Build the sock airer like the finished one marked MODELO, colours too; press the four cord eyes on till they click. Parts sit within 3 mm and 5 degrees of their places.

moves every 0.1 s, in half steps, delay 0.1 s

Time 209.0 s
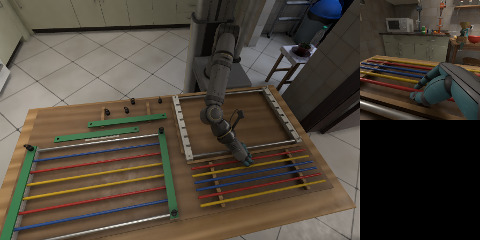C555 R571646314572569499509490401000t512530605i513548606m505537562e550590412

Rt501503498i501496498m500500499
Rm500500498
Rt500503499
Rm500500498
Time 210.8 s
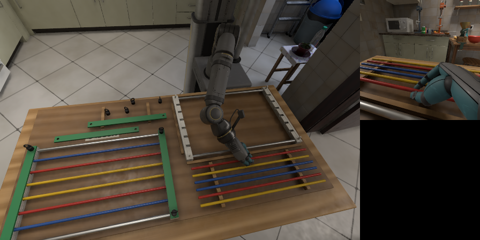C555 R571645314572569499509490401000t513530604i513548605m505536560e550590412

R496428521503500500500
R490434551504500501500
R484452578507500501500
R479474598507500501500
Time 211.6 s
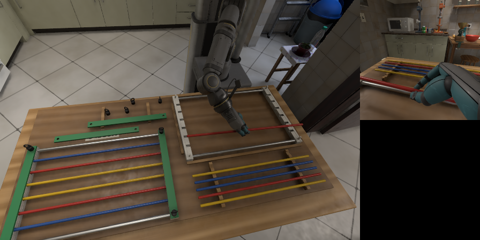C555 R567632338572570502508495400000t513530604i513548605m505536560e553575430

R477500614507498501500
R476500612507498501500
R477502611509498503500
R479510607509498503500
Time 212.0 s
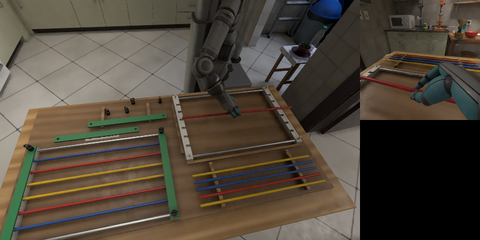C555 R563632358571570505508498400000t513530604i513548605m505536560e557570444

R480522597507498501500
R485536568506498500500
R491544538506500500500
R498536514
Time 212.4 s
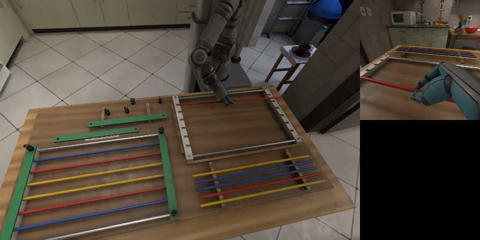C555 R560636373571570507508502400000t513530604i513548605m505536560e560568453

hold
hold
hold
hold
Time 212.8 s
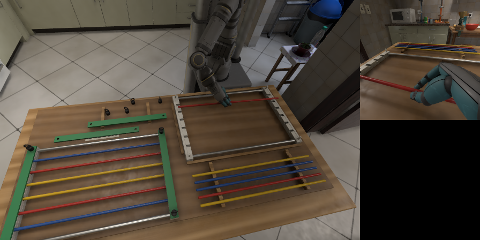C555 R560639374571570508508503400000t513530604i513548605m505536560e560568453

hold
hold
hold
R498500496
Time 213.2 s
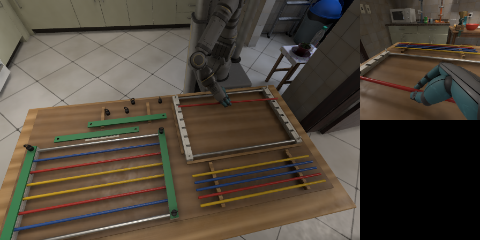C555 R560639374571570508508503400000t513530604i513548605m505536560e560568453

hold
hold
hold
R500498500
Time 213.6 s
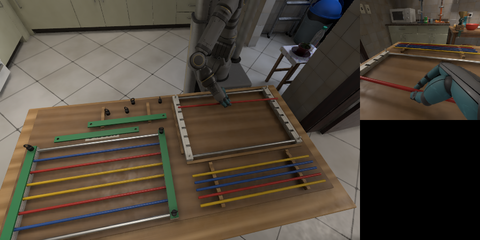C555 R560639374571570508508503400000t513530604i513548605m505536560e559568452

hold
R500502500500498500500
R503508500500496500500
R504514498500494500500
R506516500500494500500
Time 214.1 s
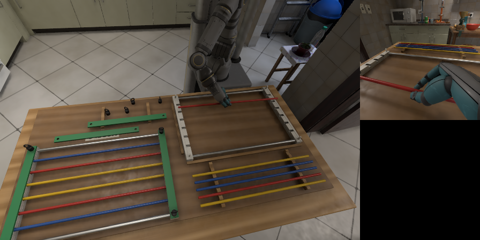C555 R560640374570570509509503400000t513530604i513548605m505536560e559568452

R504518498
R503518500
R500516497
R497512497
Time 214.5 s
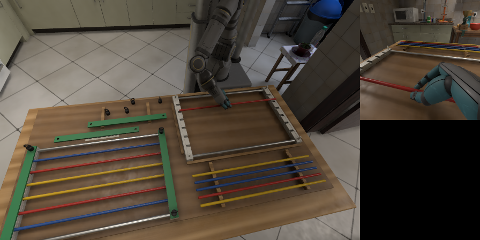C555 R561643374570570511512503401000t513530604i513548605m505536560e558568450

R494508497
R493506499
R494506497
R499510499500500503500
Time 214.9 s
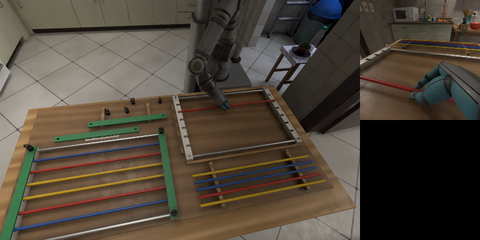C555 R560645374570570511512503401000t513530604i513548605m505536560e557569449

R500510500
hold
hold
hold
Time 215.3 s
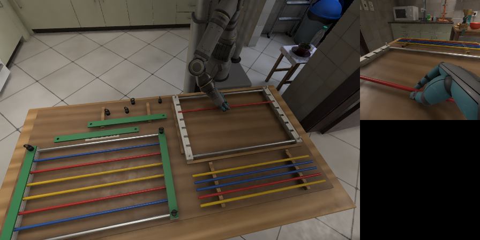C555 R560646374569571511512503401000t513530604i513548605m505536560e557569448

Rt500502499i500498499m500499500
R499502499t500501500i500499500
Rt500499500i500501500m500501500
R500500497t500498500i500501500m500501500
R501498499t500498500i500502500
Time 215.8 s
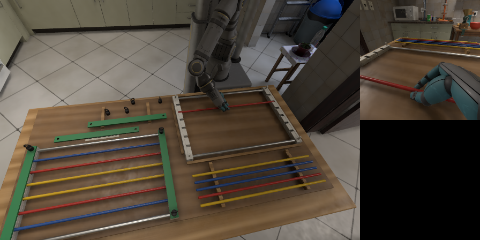C555 R560647374569571511512503401000t513530605i513548606m505535560e557569448

R501492499t500497500i499503500
R500476500t500497500i499504500
R500454494499500501500m500500501
R504434476494500500500i500502500m500500502
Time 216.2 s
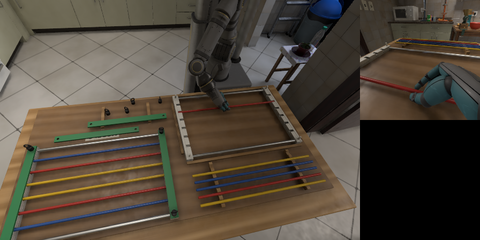C555 R560645374569571511512504401004t512527604i513551605m505536560e557569449

R510426449493500499500
R516442416490500496500
R521468391489502497500
R524490373487502496500
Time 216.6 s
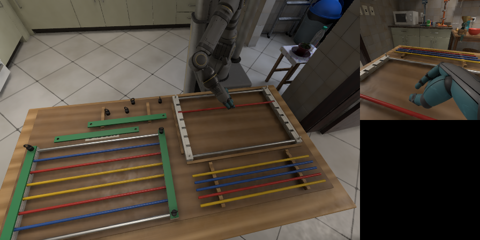C555 R561634367569572508512500401006t512526604i513553605m505536562e559569449

R526498368487502496500
R525500366487502496500
R528502366487504496500
R525502366486504498500
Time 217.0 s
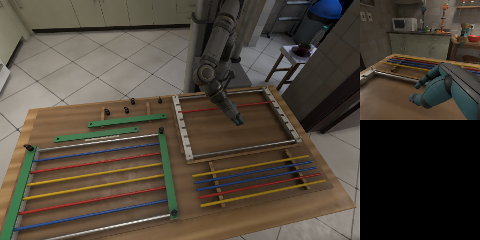C555 R565632344571571503512493401006t512526604i513553605m505536562e554573435

R526504368484504496500
R525508369484504496500
R524516379486504498500
R517534409489504497500
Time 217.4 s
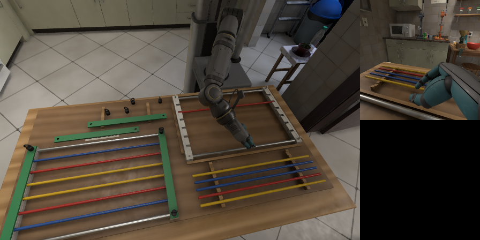C555 R570633321572569497510485402006t512526604i513553605m505536562e551582420

R511548445
R502540474496502499500
hold
hold
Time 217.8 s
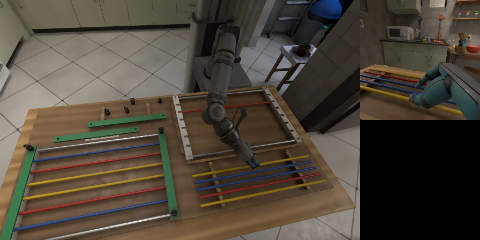C555 R572639309573568493509480402006t512526604i513553605m505536562e550591411

R500502500
hold
R500502500
R500514500
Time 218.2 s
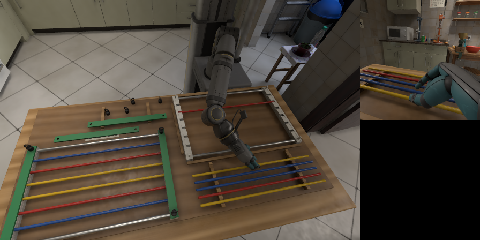C555 R572640309573568492508480402006t512526604i513553605m505536562e550592410

R499528499
R499534499
R499530499
R500518500
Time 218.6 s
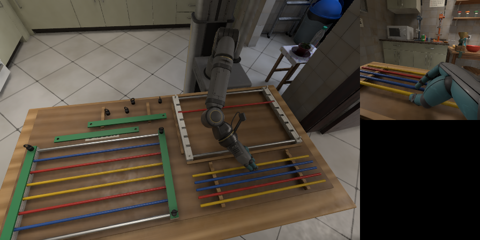C555 R572644309573568492508480402006t512526604i513553605m505536562e549593409

hold
hold
hold
Rt500503500i500497500
Rt500505500i500495500
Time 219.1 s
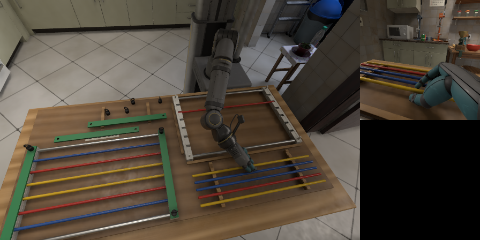C555 R572646309573568492508480402006t512526604i513553605m505536562e549594409

Rt500505500i500495500
Rt500505500i500494500
Rt500505500i501494500
Rt501502499i501496499
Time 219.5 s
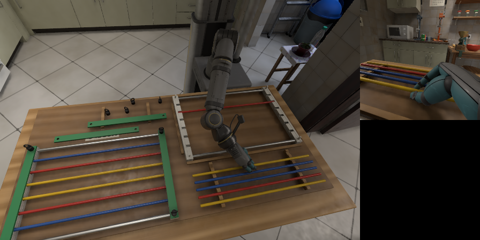C555 R572646309573568492508480402000t512530605i513548606m505536562e549594409

Ri501497498m500500498
Ri500497498
Rt500503499i500499498
hold
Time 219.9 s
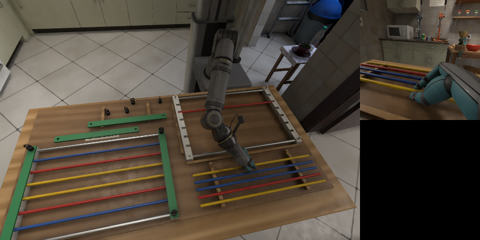C555 R572646308573568492508480402000t513529605i513546606m505536560e549594409

hold
hold
hold
hold
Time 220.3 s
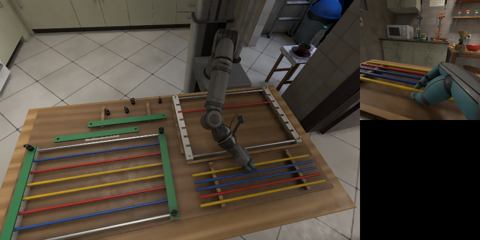C555 R572646309573568492508480402000t512530604i513548605m505536560e549594409

Rm500499500
hold
hold
Rm500499500
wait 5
R500482500
R499462501
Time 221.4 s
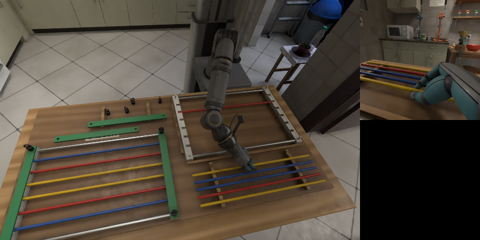C555 R572646309573568492508480402000t512530604i513548605m505535561e549594409

R496436513
R494424530501500501500
R487436563503500500500
R483460591504500501500
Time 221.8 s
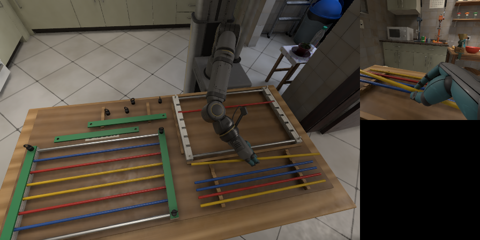C555 R571636312573568492508480402000t512530604i513548605m505535561e550590412

R479480612506500500500
R478492619507500501500
R479498621507500501500
R479500621507498501500
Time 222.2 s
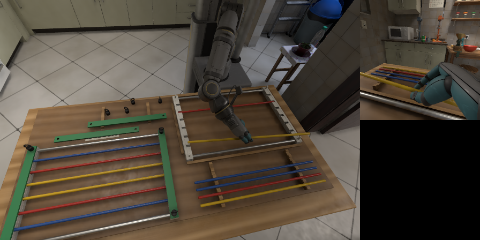C555 R568632330572569493508483402000t512530604i513548605m505535561e552578426

R476500621507498501500
R476502621507498501500
R476508618507498501500
R480518608507498501500
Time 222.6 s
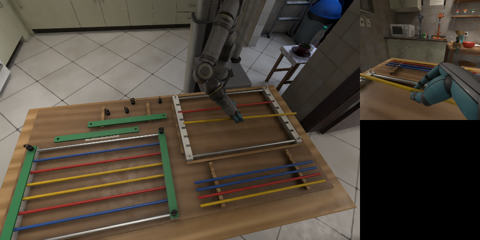C555 R564632351572569496508486401000t512530604i513548605m505535561e555571440

R485534580
R491546547504498501500
R496538518
R499522504
